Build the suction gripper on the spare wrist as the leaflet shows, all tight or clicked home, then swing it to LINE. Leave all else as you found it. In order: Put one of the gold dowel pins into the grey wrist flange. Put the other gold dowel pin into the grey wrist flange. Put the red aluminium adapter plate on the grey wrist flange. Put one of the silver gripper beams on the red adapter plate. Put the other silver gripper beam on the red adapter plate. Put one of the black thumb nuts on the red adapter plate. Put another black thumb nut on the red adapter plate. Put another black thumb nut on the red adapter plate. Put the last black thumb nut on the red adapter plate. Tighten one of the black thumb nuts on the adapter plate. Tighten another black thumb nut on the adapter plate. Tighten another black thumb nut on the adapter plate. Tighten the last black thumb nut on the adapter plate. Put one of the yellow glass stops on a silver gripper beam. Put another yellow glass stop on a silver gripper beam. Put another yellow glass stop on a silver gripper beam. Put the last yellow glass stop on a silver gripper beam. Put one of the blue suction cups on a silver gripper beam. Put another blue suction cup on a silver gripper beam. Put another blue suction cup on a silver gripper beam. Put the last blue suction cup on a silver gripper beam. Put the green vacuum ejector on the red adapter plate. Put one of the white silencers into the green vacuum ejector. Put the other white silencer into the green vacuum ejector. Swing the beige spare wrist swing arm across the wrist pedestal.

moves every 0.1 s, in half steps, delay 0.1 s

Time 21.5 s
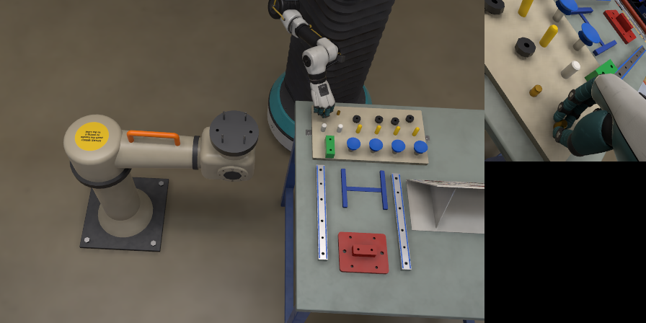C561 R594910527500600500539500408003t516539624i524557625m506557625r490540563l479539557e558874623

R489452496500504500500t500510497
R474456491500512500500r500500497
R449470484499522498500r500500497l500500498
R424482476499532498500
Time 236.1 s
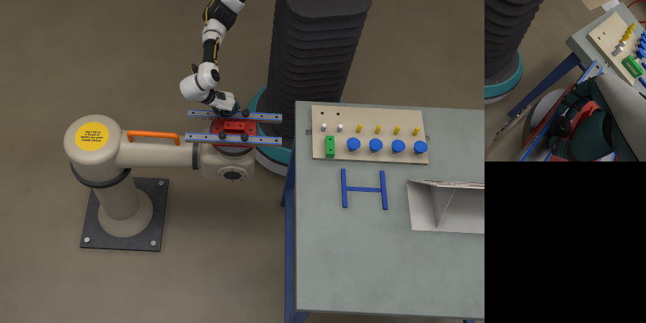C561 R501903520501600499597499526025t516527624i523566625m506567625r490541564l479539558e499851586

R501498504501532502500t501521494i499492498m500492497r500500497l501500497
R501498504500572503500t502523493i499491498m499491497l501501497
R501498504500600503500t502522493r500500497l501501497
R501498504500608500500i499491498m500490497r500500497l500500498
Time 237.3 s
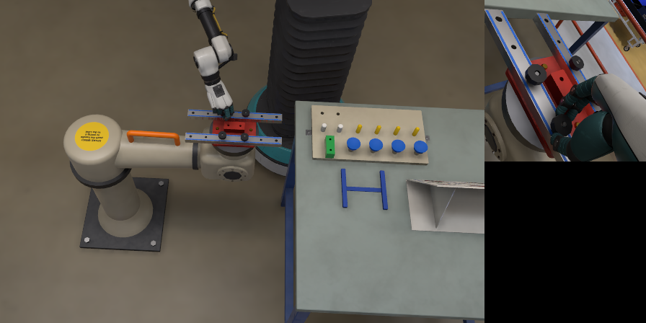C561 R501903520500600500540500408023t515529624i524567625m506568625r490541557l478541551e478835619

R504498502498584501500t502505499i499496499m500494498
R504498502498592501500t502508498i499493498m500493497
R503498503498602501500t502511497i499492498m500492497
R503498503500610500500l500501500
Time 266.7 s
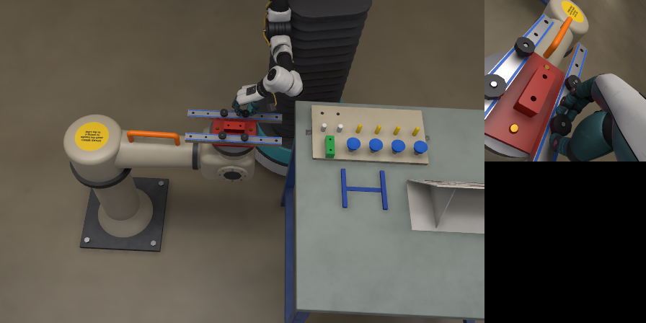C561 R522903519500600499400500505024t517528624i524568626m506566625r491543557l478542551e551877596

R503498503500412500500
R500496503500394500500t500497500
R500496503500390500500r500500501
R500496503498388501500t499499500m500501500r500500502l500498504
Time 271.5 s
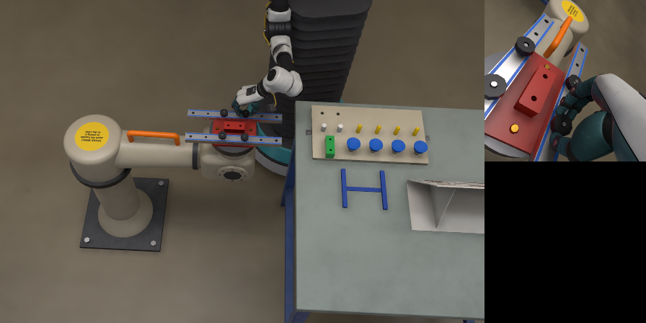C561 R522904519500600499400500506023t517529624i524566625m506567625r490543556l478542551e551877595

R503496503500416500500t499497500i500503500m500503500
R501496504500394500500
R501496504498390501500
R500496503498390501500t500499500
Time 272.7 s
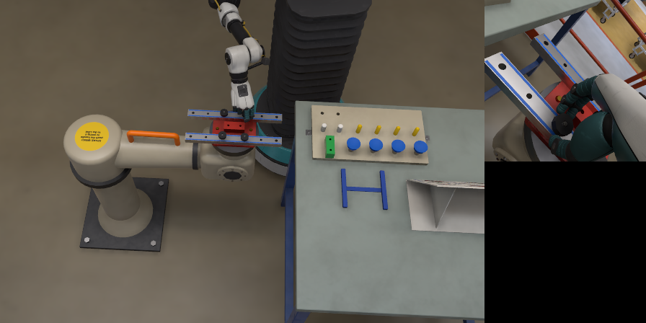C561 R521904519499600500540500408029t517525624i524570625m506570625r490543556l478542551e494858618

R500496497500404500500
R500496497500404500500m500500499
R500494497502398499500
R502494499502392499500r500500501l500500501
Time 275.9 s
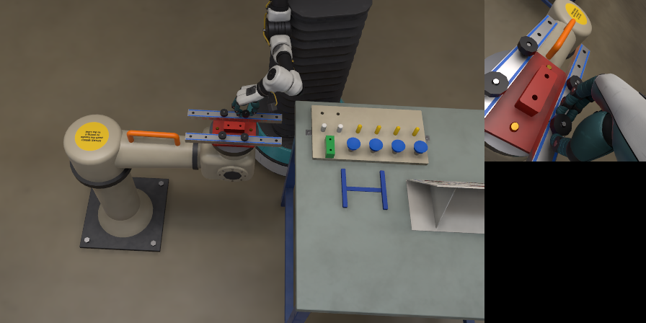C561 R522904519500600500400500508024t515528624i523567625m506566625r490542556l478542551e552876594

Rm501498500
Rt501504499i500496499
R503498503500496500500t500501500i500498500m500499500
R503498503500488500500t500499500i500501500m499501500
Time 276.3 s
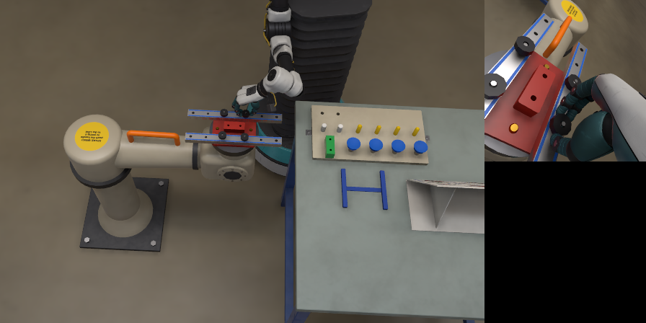C561 R522904519500600500400500508024t516528624i523567626m507567625r490542556l478542551e552876595

R501498502500456500500t500497500i499503500m499503500
R501498502500420500500t500496500i499503500m500504500
R500498503500396500500
R501496504498390501500i500501500m500501500r500500501
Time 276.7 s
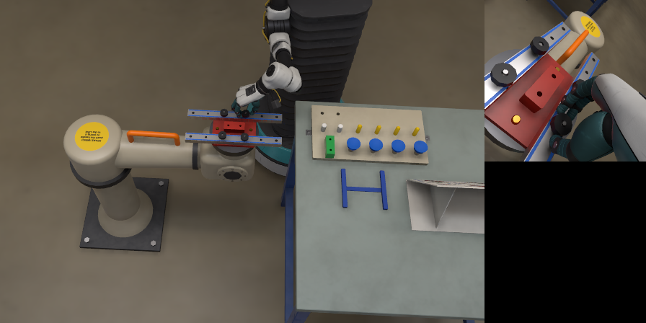C561 R522904519500600501404500472030t516525624i523571626m506570625r490542556l478542551e548879605

R500494503497388500500t500499500r500498503l500500503
R501494502497390500500t500499500i501500500r500498506l500499504
R500496500499390498500
R503496500500390500500l501497504
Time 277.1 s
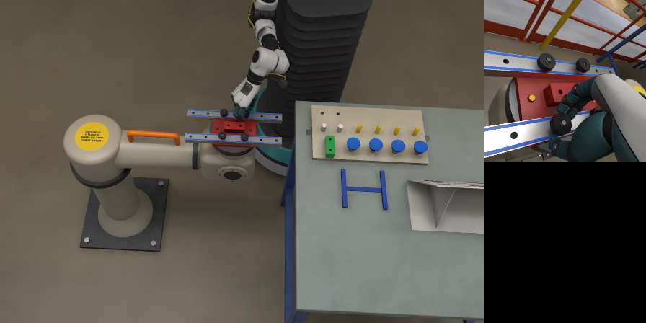C561 R521904519499600500450500413032t515523624i523571626m506571625r490540560l478541554e527877619

R503496500500390500500r500500502l501498503
R503496500499392498500r500500502l501499503
R502496499500398497500r500500502
R502496499500402497500m501501500r500500502l500500502
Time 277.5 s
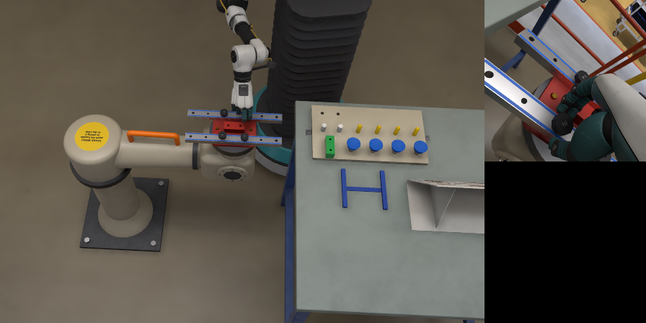C561 R521904520499600500522500403033t515523624i524571626m506571625r490540564l479539558e499862620

R500494497500406497500r500500502
R500494497500404497500
R500494497500402500500
R502494499500396500500
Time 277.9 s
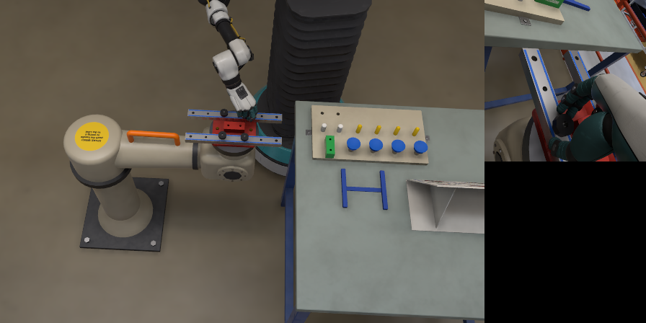C561 R521904519499600500577501436033t515523624i524571626m507571625r490540566l478539559e492854610

R503494497502394499500
R503496497502390499500
R503496497502398499500t500505500i500495500m500495500
R504494499502428499500
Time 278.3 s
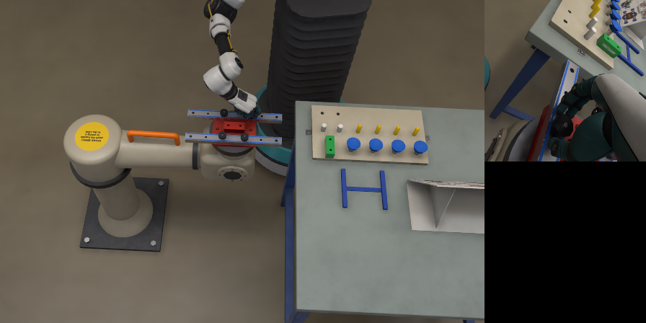C561 R521904519499600499600501503033t515523624i524571626m507571625r490540566l478539559e504859592

R503494500503464500500t500501500i500498500m500498500
R501496504501492502500t500508498i500496499m499497499r500500499l501500499
R501496504501518502500t500515496i499493498m499495498r500500497l501500497
R500496503500558500500t501517495i499492497m499494497
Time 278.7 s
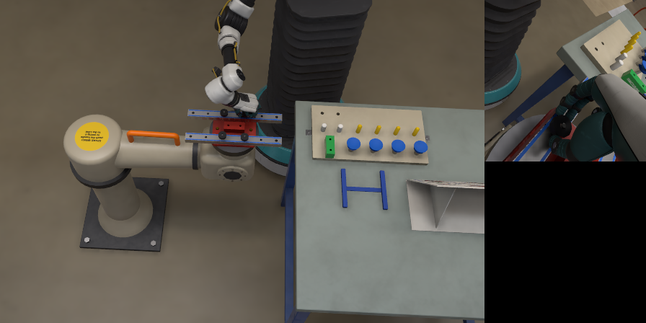C561 R521904519500600499597500525025t516527624i524566625m506567625r490540565l479539559e506859588

R503496503500592500500t501513497i499494498m500495498r500500497
R503496503500606500500t502512497r500500497l501501497
R503494503499606498500t502513497i499493499m500494499
R503496503499602498500r500500497
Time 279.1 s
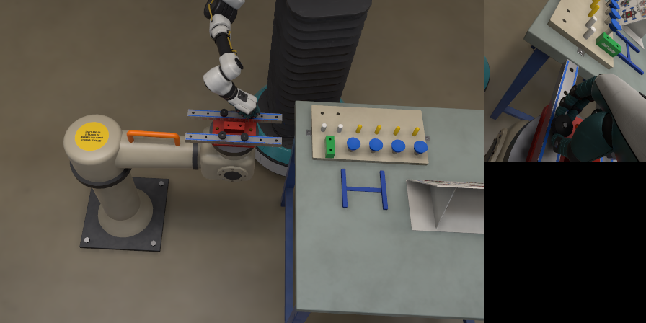C561 R521904519499600501594501466022t514528624i524565625m506566624r490540561l479540555e494855606

R504496502497598500500t503510498i499494499r500501497l500500498
R504496502498596501500t503508498i499495498m500496498l500500498
R504496502498596501500t504505499i499497499m500497499r500501497l500500498
R504496502500598500500t503503499i499498499m500498499r500501499l500501499
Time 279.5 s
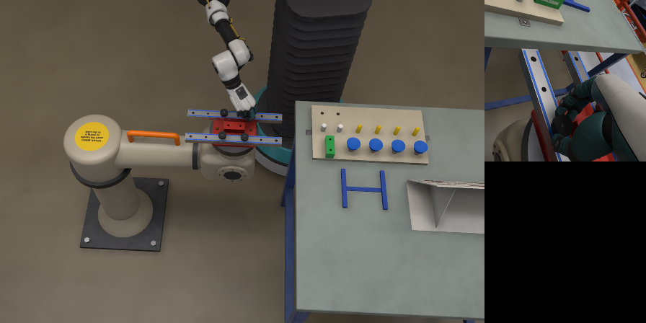C561 R521904519500600500553500415022t514529624i524565625m506567625r490541558l479540553e494858618

R504496502500604500500t503502500l500501500
R503498500498608501500r500501501l500501501
R503498500500612503500t502505499i499495499m500495498
R501498502500612503500t502506498r500501500
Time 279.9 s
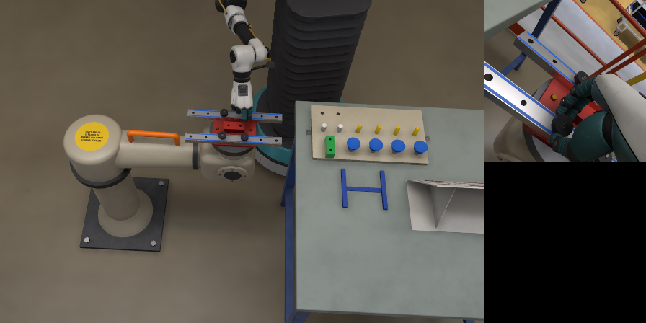C561 R522904519501600499485500401024t516528624i524566625m506568625r490542558l478541553e519874621

R501498502501612502500r500501499l500500499
R501498502501614502500t501505499i499494499r499501498
R501496502503614503500t500507498i499493498m500494498
R503496503503612503500t500510498i499493498m500494498l500501499
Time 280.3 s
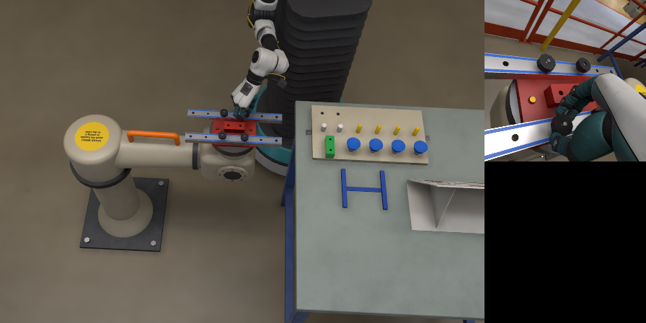C561 R522904519501600499421500439023t517529624i524566626m506567625r490543557l478541552e544880609

R503496503501612502500t500509498r500500499
R503496503501596502500t499509498m500495499
R503496503501556502500t499508498
R504496505501520502500t499507499i499494499m500496499
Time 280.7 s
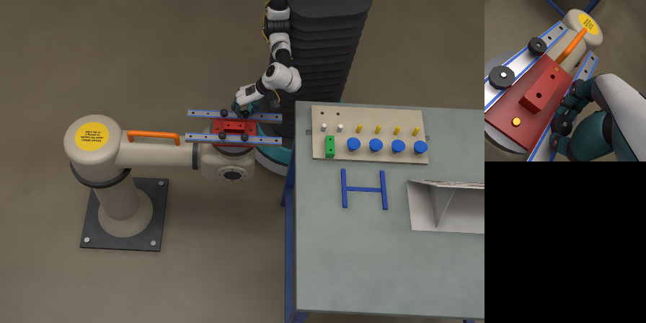C561 R522904518500600499400500504022t517529624i524566625m506567625r490543556l478542551e551877595

Rt500506499i499496499
Rt499505499m500497499
Rt499504499i499497499m500498499
R503496503502496499500t499502500i500498500m500499500
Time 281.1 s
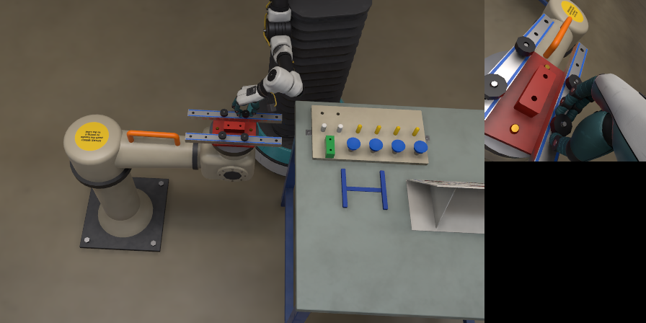C561 R522904519499600499400499508023t517529624i524566626m506567625r490543556l478542551e552876595

R503496503502490499500t500499500i500501500m500501500
R501498504500458500500t500497500i500502500m500502500
R501498504500422500500t500495500i500504500m500504500
R501496504500396500500
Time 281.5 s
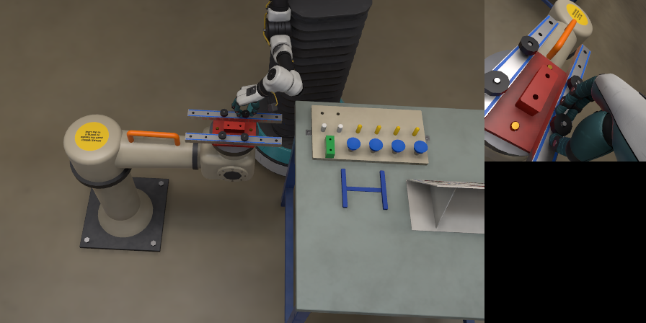C561 R522904519500600500400500490027t517527624i524568626m506569625r490543556l478542551e550878601

R501494502500390500500m500501500
R501496502498390501500t499499500r500498504l501498502
R501496502497388500500t499499500r500499503l500499503
R503496500499388498500r500498507l500499504
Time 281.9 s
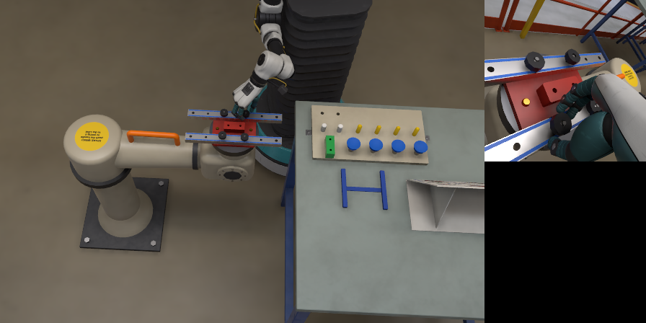C561 R521904519499600500433500426032t516523624i524571626m506571625r490542558l478541552e535879616

R503496500499388498500t499499500l500499503
R503496500499390498500r500500504l501498504
R503496500499392498500m500501500r500500502
R502496499499396498500r500500502l501499503
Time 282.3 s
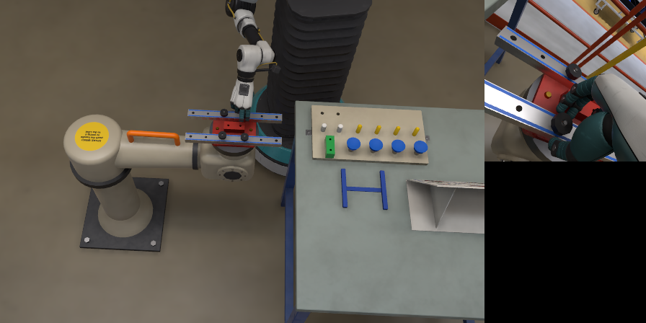C561 R521904520499600500502500400033t515523624i524571626m506571625r490541564l478539557e505866622

R502496499499402498500
R503494497500406497500r500500501
R503494497502404499500r500500501l500501501
R502494496502402499500
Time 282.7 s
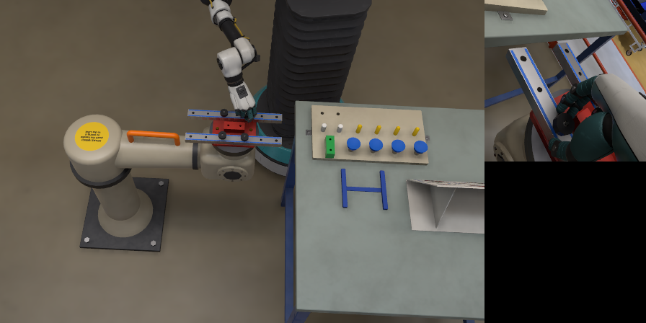C561 R521904520499600500564501423034t515523624i524571626m506572625r490540565l479538559e491854614

R500494497499398498500
R502494499500392497500
R503496497502390499500
R506494498502396499500t500505500i499493500m500495500
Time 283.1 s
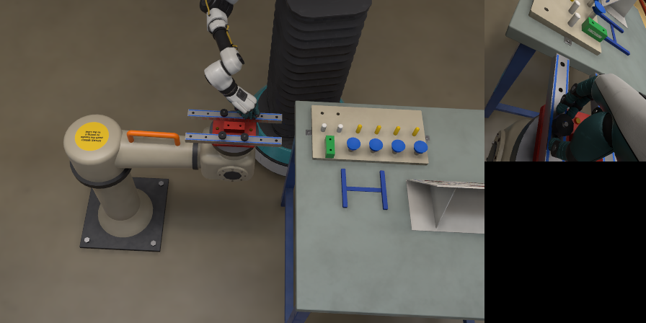C561 R521904519499600500599501483034t515522624i524571626m506572625r490540566l479539560e499857597

R506494498502424499500
R503494500502458499500t500505500i500493499m500495500
R501496502500490500500t499500500i500496499m500495500
R503496503500516500500t499501500m501500500
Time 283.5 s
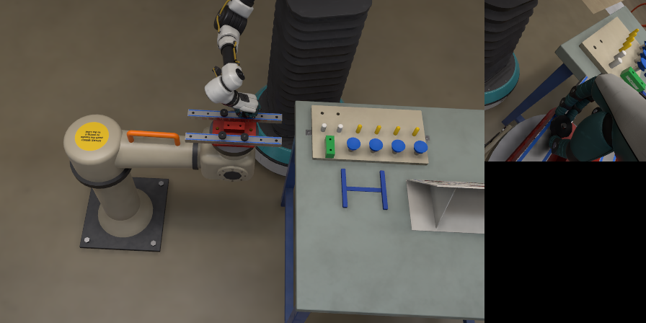C561 R521904519500600500596500527025t516525625i524565626m506566625r490540566l479539560e507859587

R501496504501554502500t500515496i499491498m500495498r500500498l500500499
R500496503501586502500t503529490i498486496m500489495r500500497l501500497
R500496503500604500500t505535486i497483494m499485493
R501496502497608500500t505531488r500500497l501501497
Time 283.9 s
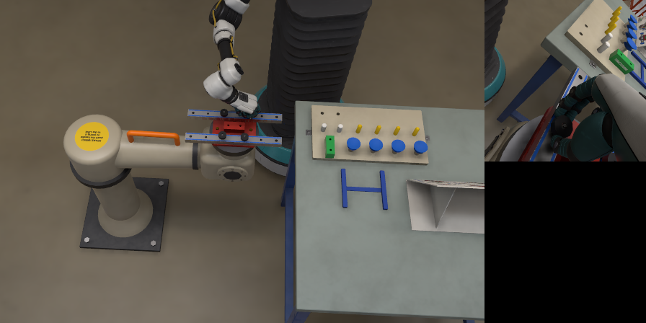C561 R521904519499600501599501486021t514528624i524563626m506566625r490540564l479539558e497856600

R503496503497604500500i497483494m499484493r500500497l501500498
R503496503497600500500t505527490i497484494m500485494l500500498
R501496502500594500500t505525491i498485495m500486494r500500497l500500498
R501496502500594500500t505523492i498486495m500487495l500500498
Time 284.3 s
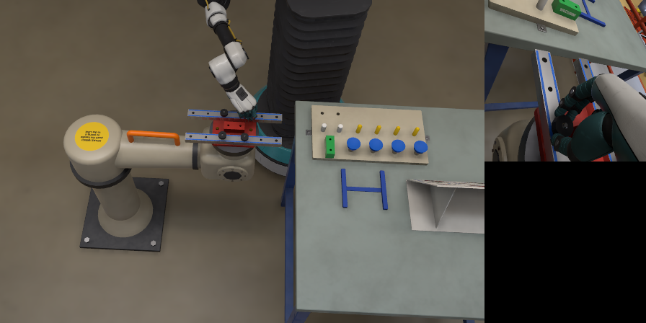C561 R521904519500600500567500426021t514529624i524563626m506566625r490540561l479540555e492855616

R503496503498596501500t505522493i498486496r500501497l500501498
R503496503498600501500t504521493i497487496m499488495r500501497l500501498
R503496503498606501500t504520494l500501498
R503496503501608502500t504519495i497487496m499489496r500501498
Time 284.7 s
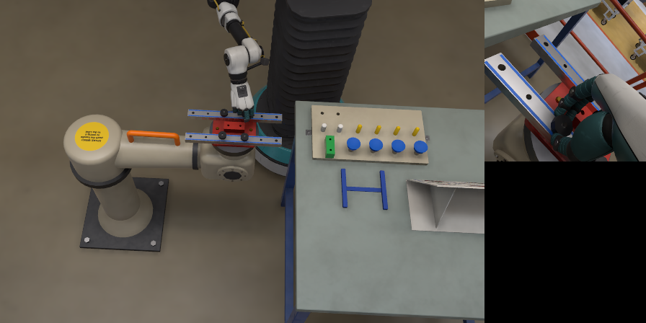C561 R521904519501600500507500400021t515529624i525564626m507566625r490541557l478541552e509869622

R503496503501610502500t503518495l500501499
R503496503501610502500r500502499
R503496503501610502500t503517495i498487496
R503496503503612503500t503516495i498488496m500490496
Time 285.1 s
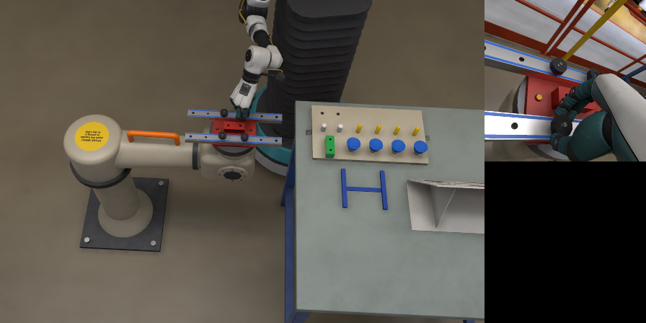C561 R521904519501600499438500422021t516529624i524564626m506566625r490542556l478542551e537879614

R504496505503612503500
R504496505501612502500
R504496505501596502500m499489496
R504496505503566500500t508517495
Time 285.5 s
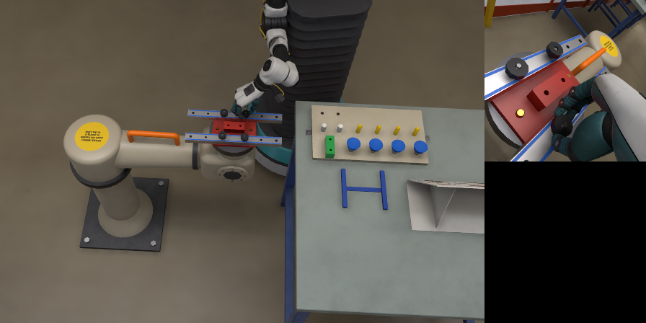C561 R522904518500600498401500484021t512529624i525563626m507567625r490543556l478542551e550878599

R504496507503538500500
Rt512518495m499488495
hold
R504496507
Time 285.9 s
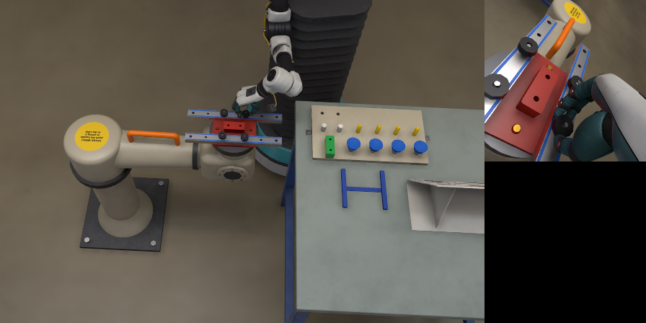C561 R522904518500600499400500507020t511529624i525562625m507567625r490543556l478542551e551877595

Rt513518494i496489496
Rt510514496i497491497m499490496
Rt504505499i499497499m500496499
R504496507503500500500t499499500i500501500m500501500
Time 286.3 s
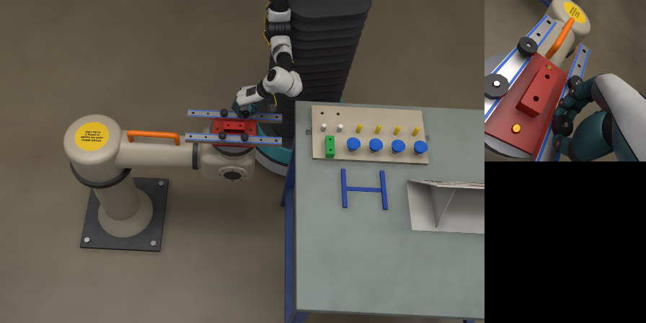C561 R522904518500600499400500507021t512529624i525563626m506566625r490543556l478542551e551877595

R504496507502498499500t499497500i500503500m500503500
R502496506500496500500t500495500i500504500m500505500
R502496506500496500500t501493500i500508499m500507499r500499502l500500502
R503494503501496502500t502495500i499508499m500503500r500498506l501498505
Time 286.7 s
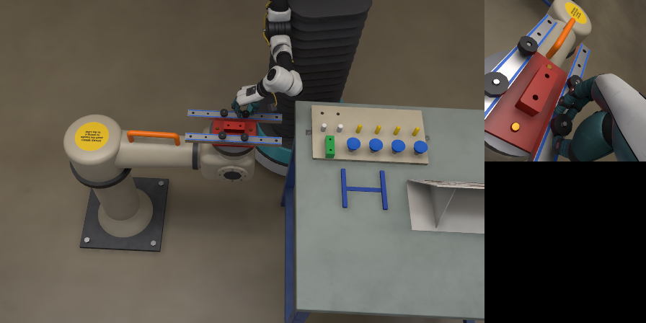C561 R522904519500600499400500504029t512525624i526568626m507571626r490543556l478542551e551877596

R503478500t503497500i498505500r500499504l500499503
R502460499500496500500i498501500r500499503l501498505
R493458492500472500500r500498504l500499504
R487466485500442500500t501500500i500499500
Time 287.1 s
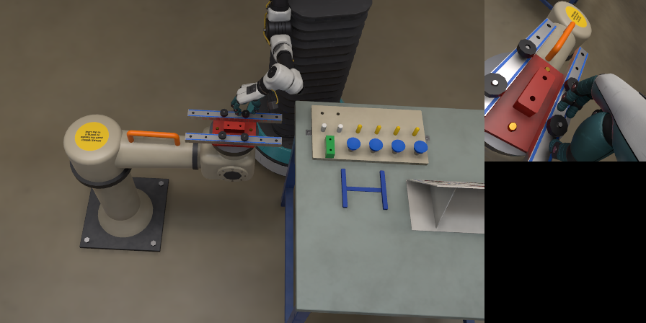C561 R522899519500600499400500501037t515521624i524574625m506573626r490541561l479540556e551877595

R480478480500420500500i500499500
R479486479500412500500r500500502l501500501
R480492477500408500500
R479494476500408500500
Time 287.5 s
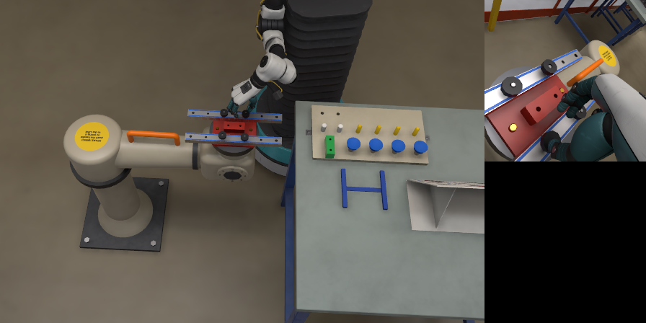C561 R517896514500600500414500449037t515521624i524573625m506573626r490539565l479539559e538878603

R480494475498408501500r500501501
R480496475499408498500
R480496475499410498500
R479496476499410498500
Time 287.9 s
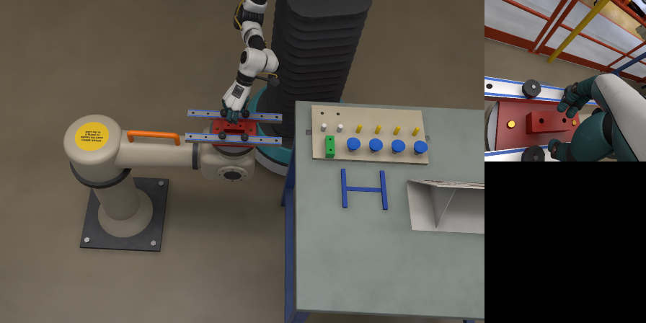C561 R513896509499600500460500408037t515521624i524573625m506573626r491540566l479539559e514870608

R479496476499408498500
R479496476500410497500
R478494474499412498500
R479494476499416498500
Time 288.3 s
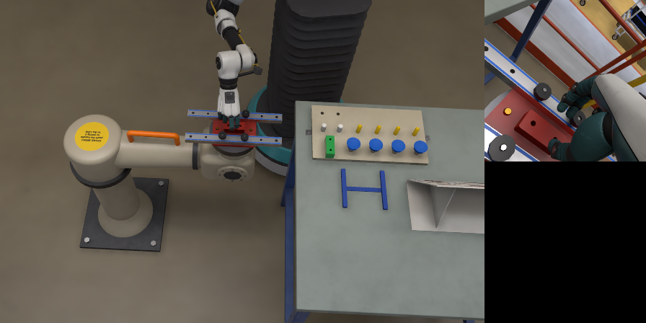C561 R509896504499600500522501402037t515521624i524572625m506573626r491540566l479539559e495856606

R479496476500418500500
R479498476502418499500
R482498476500418497500
R482498476499420498500
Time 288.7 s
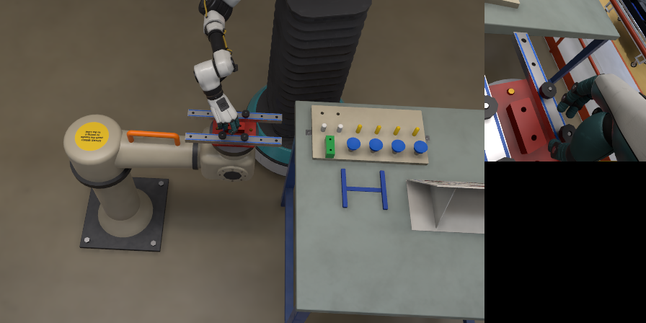C561 R504896500499600501571501429037t515521624i524572625m506573626r491540566l479539559e496851591

R484504479498424501500
R488518484500436500500
R492530488500450500500t500504500i500496500m500494500
R496528495500470500500
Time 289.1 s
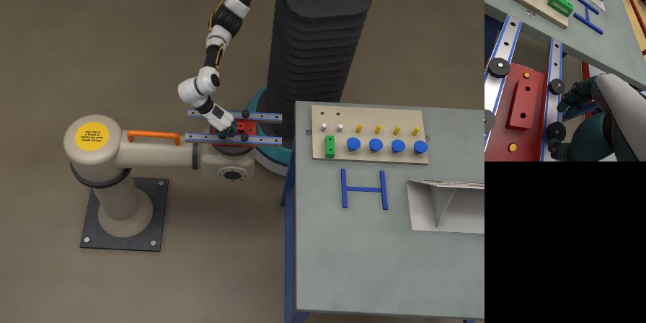C561 R501899495500600500595500470036t515521624i524572625m506573626r491540566l479539559e507846571

R500520503t500504500i500496500m500494499
Rt500503500i500496500
Rt500501500i500499500m500499500
R503496503t500509498i499496499m500495499r499500499l500500499
